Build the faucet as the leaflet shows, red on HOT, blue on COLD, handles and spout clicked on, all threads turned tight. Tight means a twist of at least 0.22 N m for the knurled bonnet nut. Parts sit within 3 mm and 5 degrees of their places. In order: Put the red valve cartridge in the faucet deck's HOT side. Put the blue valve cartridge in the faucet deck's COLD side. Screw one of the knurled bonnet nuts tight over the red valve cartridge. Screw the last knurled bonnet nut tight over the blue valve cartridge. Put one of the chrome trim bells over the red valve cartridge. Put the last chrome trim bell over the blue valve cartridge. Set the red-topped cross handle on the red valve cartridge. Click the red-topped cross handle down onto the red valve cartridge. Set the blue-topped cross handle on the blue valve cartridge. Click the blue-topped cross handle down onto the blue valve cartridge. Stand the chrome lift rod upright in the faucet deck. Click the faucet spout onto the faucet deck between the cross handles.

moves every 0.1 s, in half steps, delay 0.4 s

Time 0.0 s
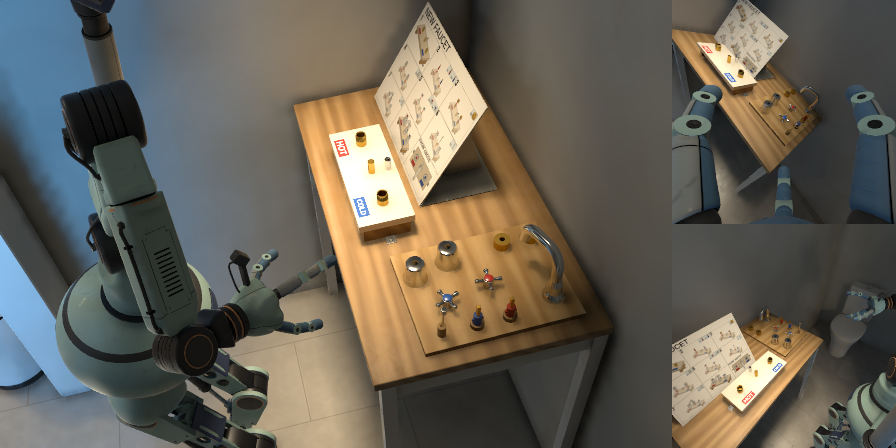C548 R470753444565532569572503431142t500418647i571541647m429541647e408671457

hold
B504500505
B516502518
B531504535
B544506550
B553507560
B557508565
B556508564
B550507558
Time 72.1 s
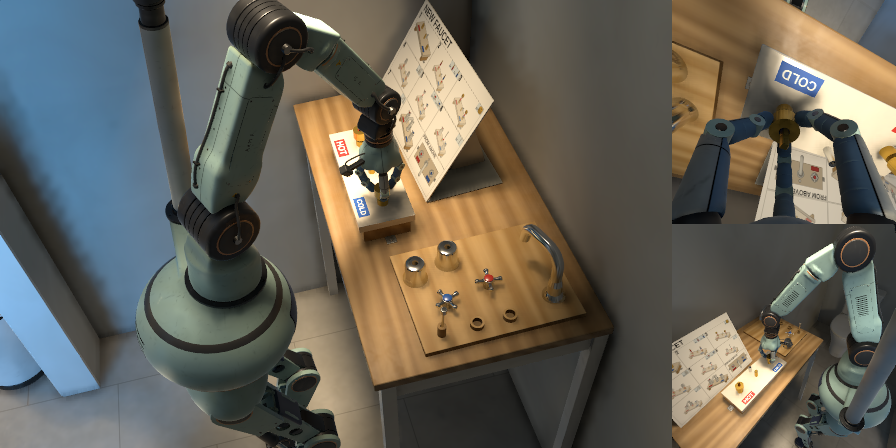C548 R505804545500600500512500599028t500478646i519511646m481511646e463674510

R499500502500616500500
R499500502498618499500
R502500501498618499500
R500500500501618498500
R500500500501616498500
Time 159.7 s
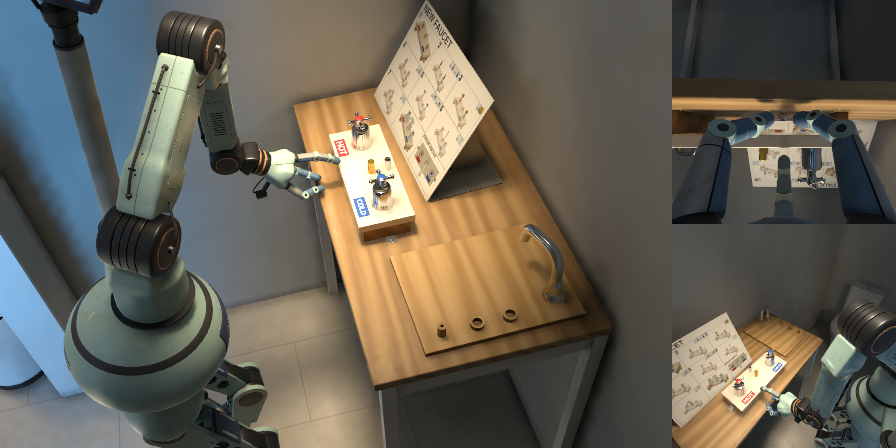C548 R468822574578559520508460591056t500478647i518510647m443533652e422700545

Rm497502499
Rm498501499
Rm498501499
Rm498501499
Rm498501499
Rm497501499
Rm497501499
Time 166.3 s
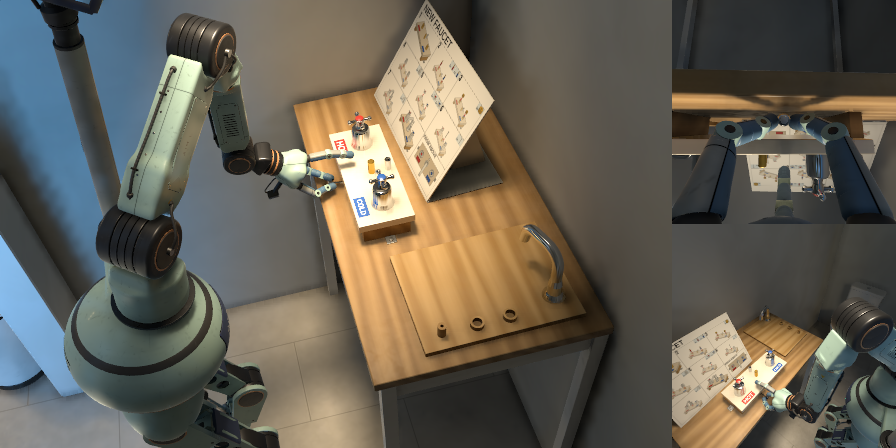C548 R473823574578559520508460591057t500485646i511506647m430541647e425700543

hold
Rt500498499i502501500
Rt500497500
Rt500497500
Ri502501500
Rt500499500i502501500
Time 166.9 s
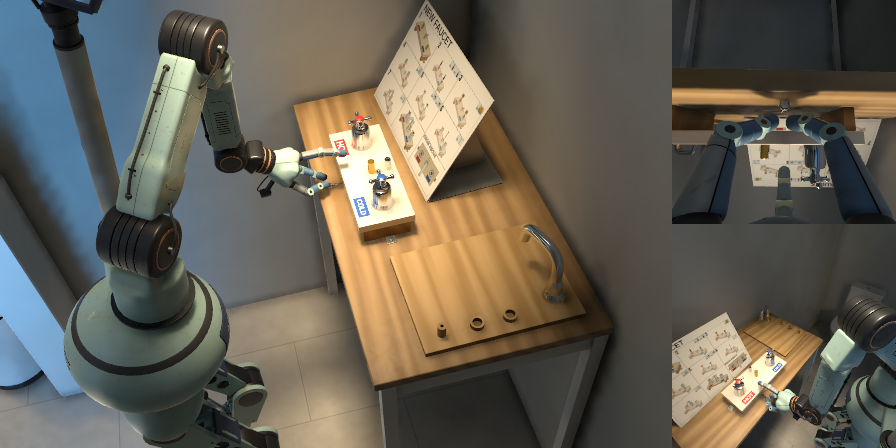C548 R471821573578559520508460591057t500484646i510506646m430541647e423699543

Ri502501500
Ri502501500
Ri502501500
Ri502501500
Ri502502500
Ri502502500
Ri503502500
hold
R502500501
R507506503499504502500
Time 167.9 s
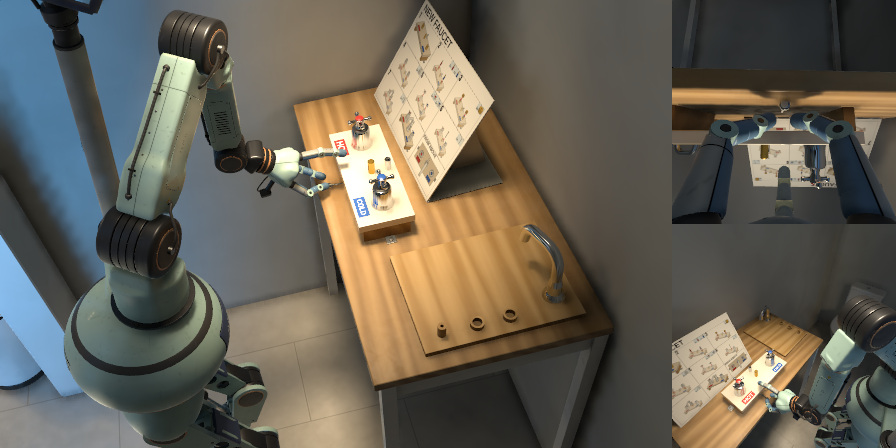C548 R471821573578559520508460591064t500481646i516510646m430541647e423699543

R513510506499506506500
R513512506499506506500
R507512503498506504500
R504514502
R500514500
R500508500
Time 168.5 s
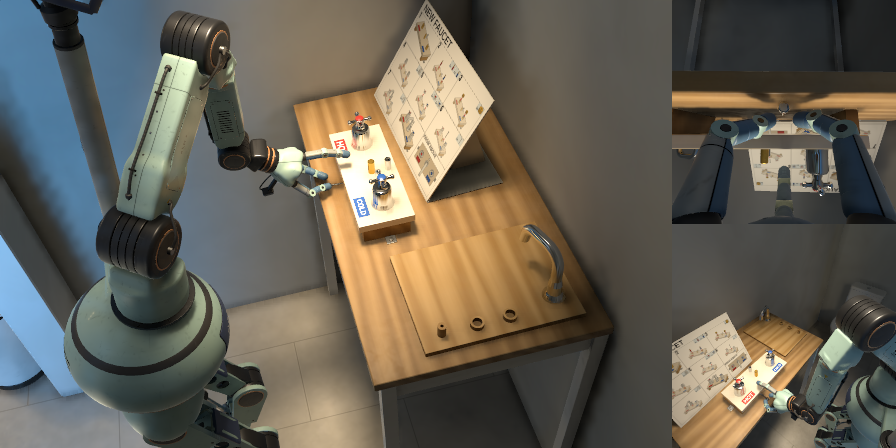C548 R473823574577562516512460591065t500481646i518510646m430541647e425700543

hold
hold
Rt500502500i499499500
hold
hold
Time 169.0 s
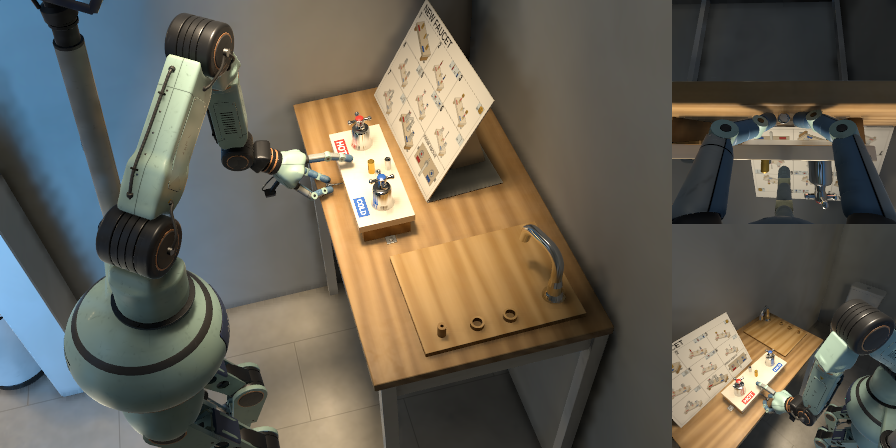C548 R474825574577562515514461591063t500483646i517510646m430541647e425702544

Rt500502500i498499500
hold
hold
Ri498499500
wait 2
R499500502500512500500i498499500
R499502502501524498500
R497502503501532498500
R497500503499534497500i498499500
R498500504499534497500
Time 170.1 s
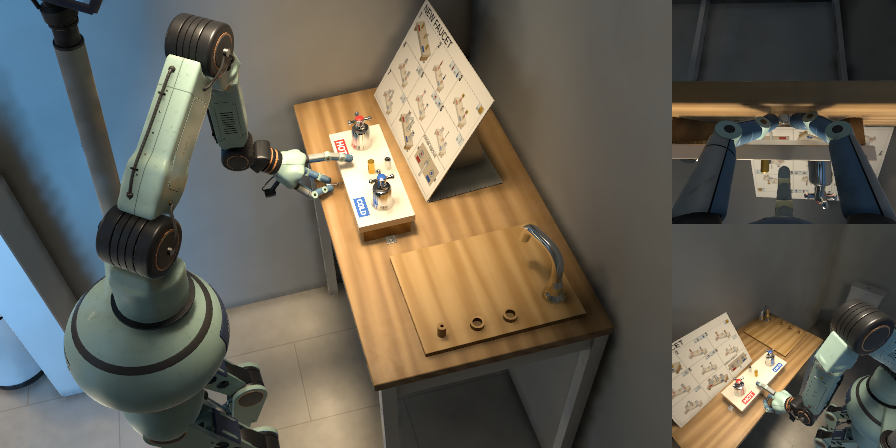C548 R474825574577562513517461590060t500484646i514508646m430541647e425702545

R499500502499536497500t500501500
R497500501499536497500t500502500i499498500
R497500503501534498500i499497500
R498500504500534500500i499497499
R499500502500534500500
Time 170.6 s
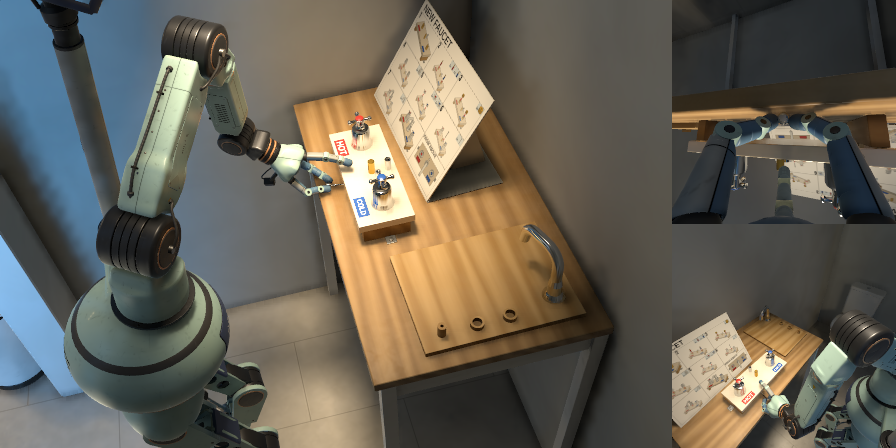C548 R473825574579561488544460581059t500484647i513508647m430541647e421707550

R499500502500536500500t500501500
R499500502500536500500t500499500
R501500503498534499500
R499502502498532499500
R499500502500530500500
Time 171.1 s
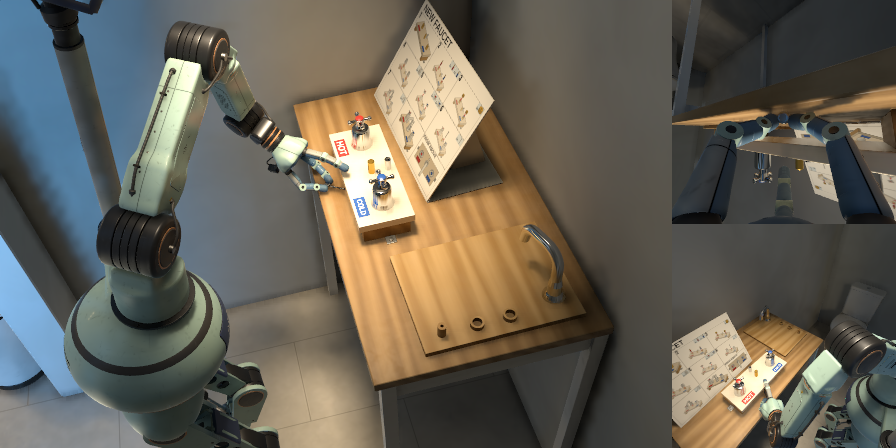C548 R472825574570560463567460562058t500485647i512507647m430541647e421712554

R499500502500530500500
R499500502500530500500
R499502502500526500500
R500502500500516500500
R500500500
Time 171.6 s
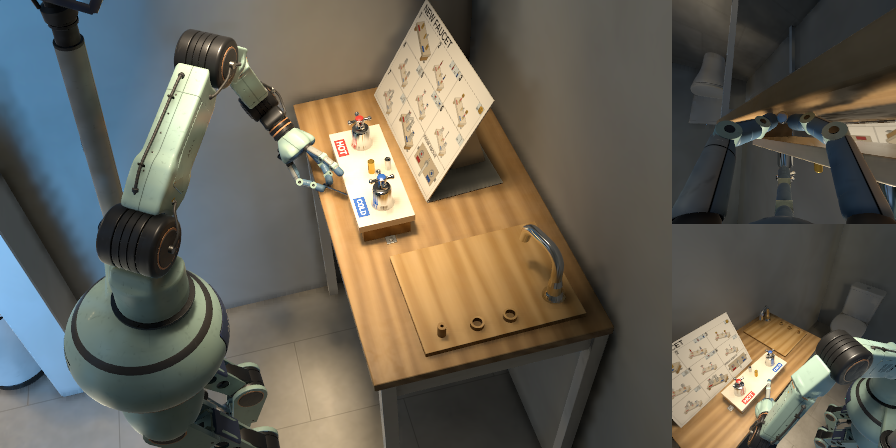C548 R471825574557560445582460542059t500483647i512506646m430541647e423718556

hold
hold
Rt500498500i501501500
hold
hold
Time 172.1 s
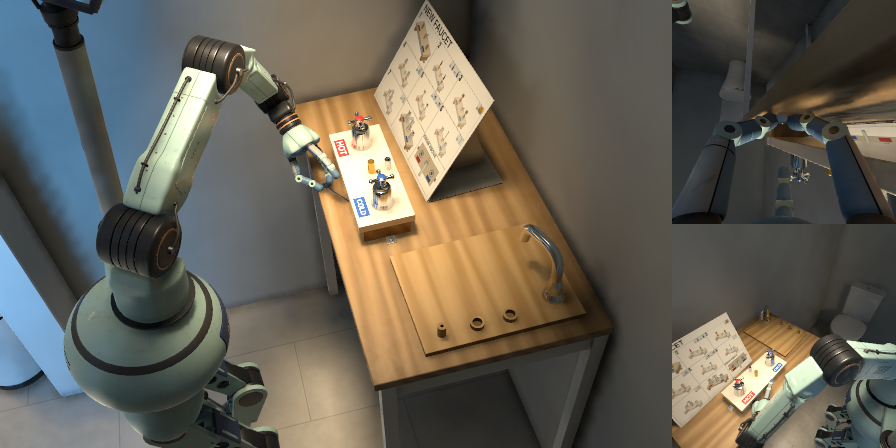C548 R471825574548560436587460528059t500483647i512507646m430541647e426723558

Rt500498500i502501500
Rt500498500
hold
Rt500500499i502501500
Rt500501500i502501500
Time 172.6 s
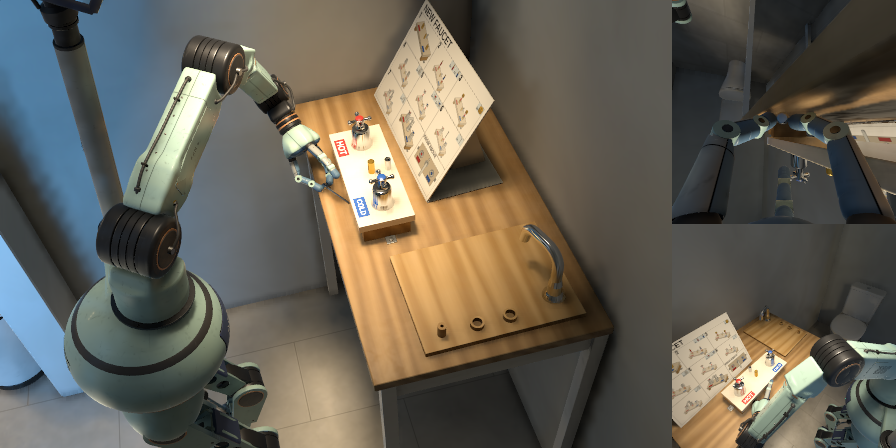C548 R471825574548560436587460528061t500481647i513508646m430541647e426723558

hold
Ri502501500
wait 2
R500500500502492501500
R498500499502486501500
R496500500502484501500
R497500501503482503500
R498500499503482503500
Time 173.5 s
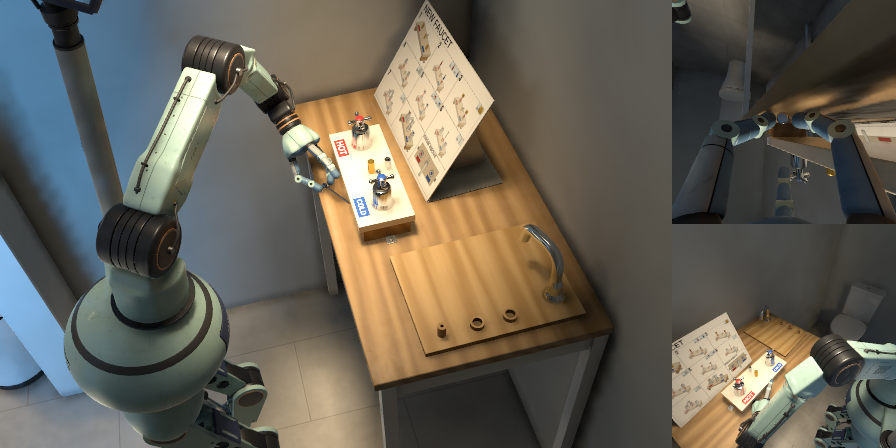C548 R471825574549561438587460530064t500481647i517510646m430541647e426722557

R496500498502486501500
R498500499502492501500
hold
hold
hold
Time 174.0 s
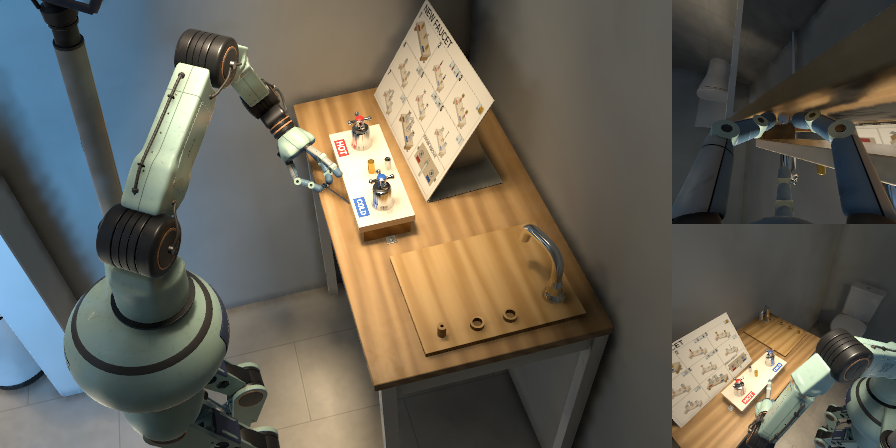C548 R470825574557563447582461542064t500481647i517510646m430541647e423717556

Rt500502499i498499500
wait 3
Ri499499500
Ri499499500
Ri498499500
hold
hold
R500500500500508500500i498499500
R499500502500518500500
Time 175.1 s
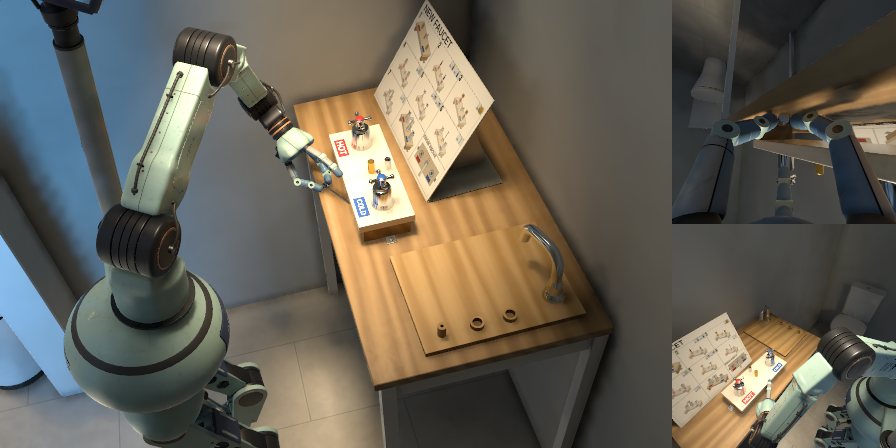C548 R470825574558563448581461543061t500483646i514508646m430541647e423716555

R502500501500524500500
R502500501500524500500i498499500
R501502498498524499500i498499499
R500500496498524499500t500500501i498498499
R503500484500516500500i498498499
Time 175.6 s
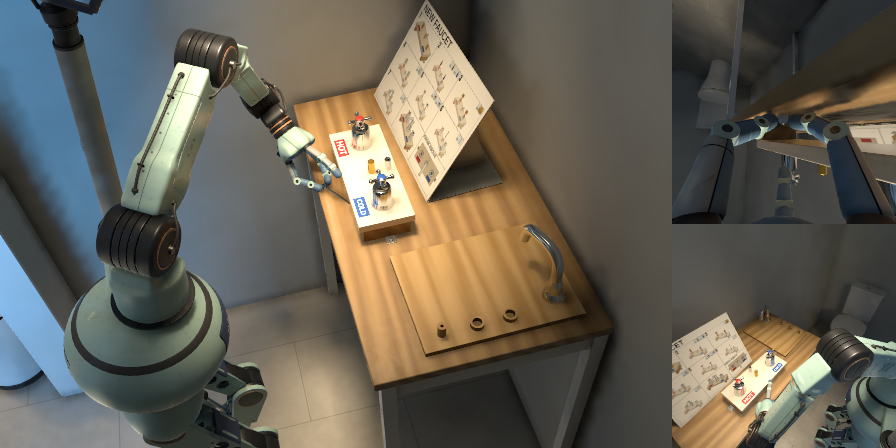C548 R470825574553563443585461536059t500483646i512507646m430541647e425719556

R507500470t500501500
R509500460t500501500
R509500460
R508500462t500501499
R508500467
